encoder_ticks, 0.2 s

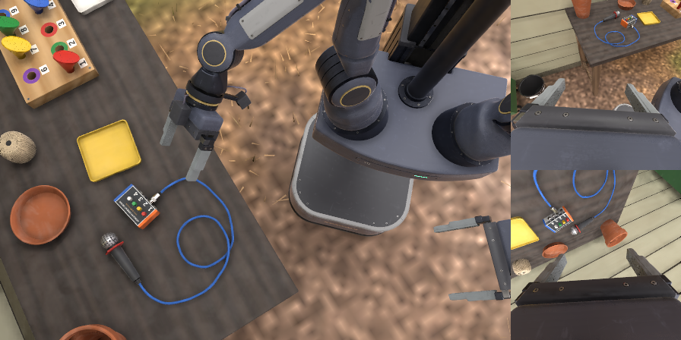R joints 59 -19 2 122 53 30 128, 338 -490 271, 75 -23 -62, 57 71 42, 110. L joints -17 4 -7 118 39 41 90, 410 50 274, 29 -73 -62, -94 -34 -4, 110. Torso joints 500. Camera 523 -284 1039, -25 -7 -97, -25 97 0
2718,1834,2073,3437,2647,2391,3508,110,1854,2092,1970,3386,2491,2520,3068,110,500

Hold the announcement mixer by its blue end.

2703,1868,2044,3414,2652,2419,3445,84,1832,2107,1993,3413,2529,2451,3071,70,500
